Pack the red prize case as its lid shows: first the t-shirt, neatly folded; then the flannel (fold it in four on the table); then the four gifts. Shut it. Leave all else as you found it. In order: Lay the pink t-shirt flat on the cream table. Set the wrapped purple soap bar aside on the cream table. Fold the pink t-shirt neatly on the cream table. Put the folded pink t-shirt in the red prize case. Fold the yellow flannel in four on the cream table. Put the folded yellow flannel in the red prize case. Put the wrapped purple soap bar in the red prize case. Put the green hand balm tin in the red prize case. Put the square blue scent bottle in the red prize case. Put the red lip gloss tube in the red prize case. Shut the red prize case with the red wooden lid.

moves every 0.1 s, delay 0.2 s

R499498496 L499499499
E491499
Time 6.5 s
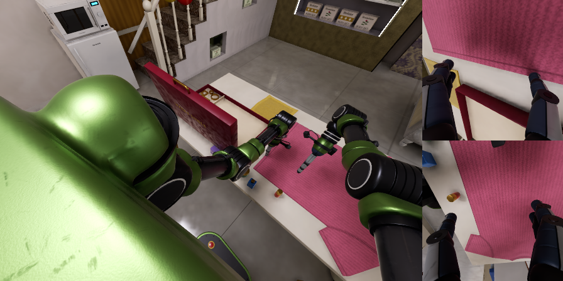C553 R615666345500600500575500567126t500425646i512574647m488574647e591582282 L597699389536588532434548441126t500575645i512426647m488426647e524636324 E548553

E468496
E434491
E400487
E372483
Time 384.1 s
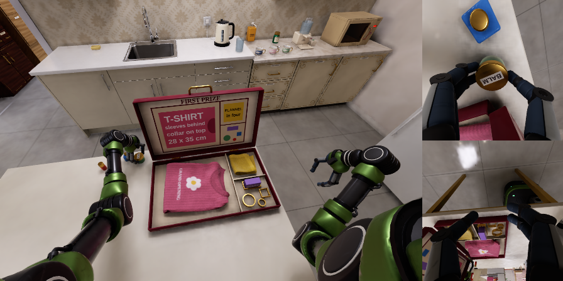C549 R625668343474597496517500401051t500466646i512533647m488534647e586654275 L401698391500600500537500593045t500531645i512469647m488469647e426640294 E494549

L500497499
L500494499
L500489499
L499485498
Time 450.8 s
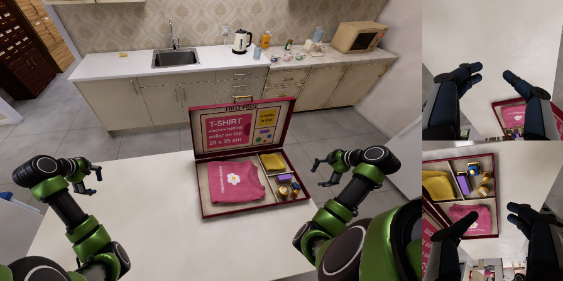C549 R625668343475597496517500401051t500466646i512533647m488534647e591654277 L385663330500600500520500598036t500527645i512474647m488474647e432657262 E494549

B488547500
B490538500
B492528500
B495517500
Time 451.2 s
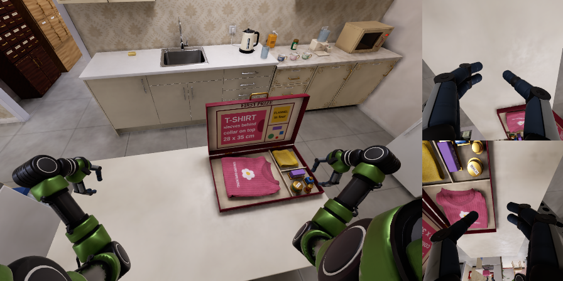C549 R626668343475597496517500401051t500466646i512533647m488534647e590654277 L385663331500600500520500598036t500527645i512474647m488474647e431657262 E494549

hold
hold
hold
hold
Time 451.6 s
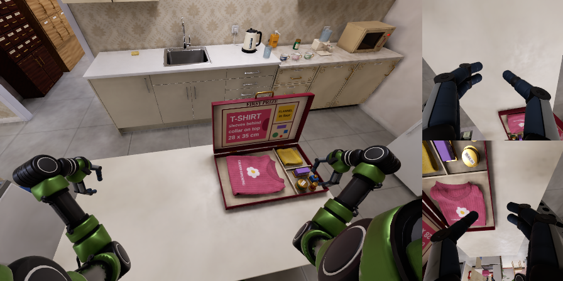C549 R626668344475597496517500401051t500466646i512533647m488534647e588654276 L385663331500600500520500598036t500527645i512474647m488474647e429657262 E494549

hold
hold
R497497499t500505500i500495500m500494500
R498496502t500509500i500492500m500491500
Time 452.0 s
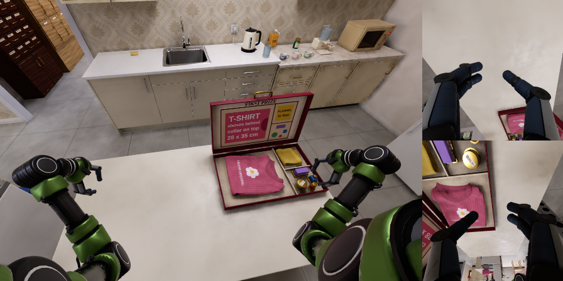C549 R625668343475597496517500401051t500466646i512533647m488534647e586654275 L384662330500600500520500598036t500527645i512474647m488474647e428657261 E494549

R497494506t500508498i500494499m500493498
R496491510t500503500i500497500m500496500
R493487514t500505500i500495500m500494500
R491483517m500496500
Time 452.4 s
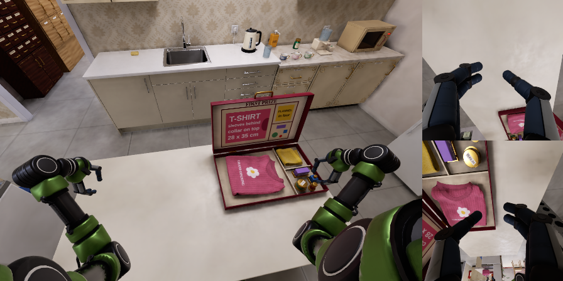C549 R625667344475597496517500401036t500473645i512527646m488526646e587654276 L384662330500600500520500598036t500527645i512474647m488474647e428657261 E494549

R488479521502500499500i500495500m500496500
R486477525t500509497i500493498m500492498
R484473530504501499500t500501500i500499500m500499500
R482470535505501498500
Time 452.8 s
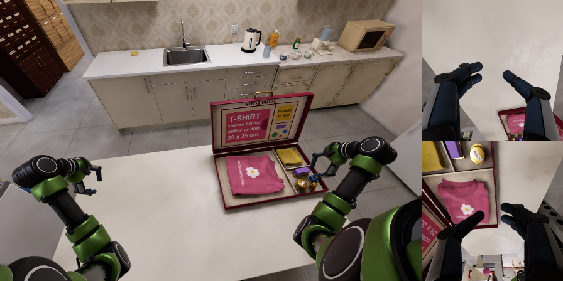C549 R622662350475597496517500401028t500477645i512522646m488522647e588652279 L384662330500600500520500598036t500527645i512474647m488474647e428657261 E494549

R480467540506501498500i500502501
R477464544507501497500
R475462547508501497500
R474461549508501497500
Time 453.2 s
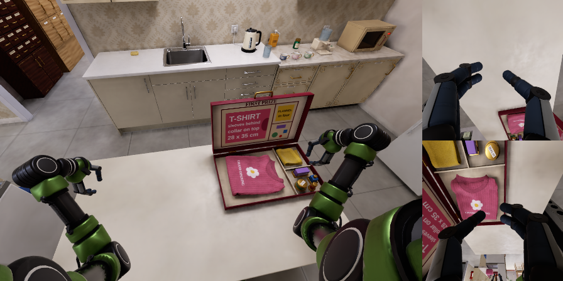C549 R617654361477597501516505401026t500479645i512521646m488521646e588650286 L384662330500600500520500598036t500527645i512474647m488474647e428657261 E494549

R475461549509501497500
R475461550510501497500
R475462549510501496500
R475461549510501496500
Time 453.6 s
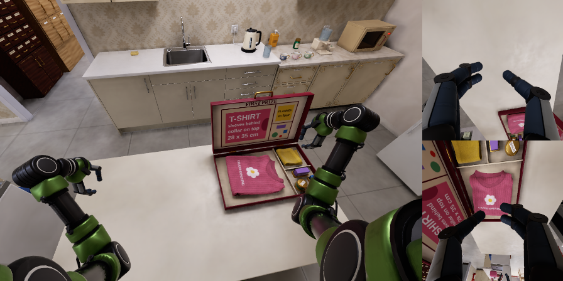C549 R609642376480598509516512402026t500478645i512521647m488521646e588645295 L384662330500600500520500598036t500527645i512474647m488474647e428657261 E494549

R476461548510501496500
R476462547510501496500
R477465546510501496500
R478467545509502497500
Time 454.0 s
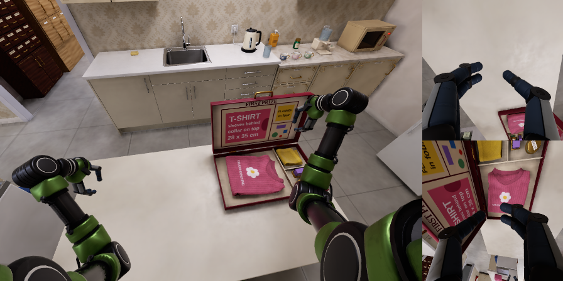C549 R602631391484597519515521403026t500478645i512521647m488521646e586639304 L384662330500600500520500598036t500527645i512474647m488474647e428657261 E494549

R479470544509502497500
R480472543508501497500
R480476542508501497500
R480480541507501497500
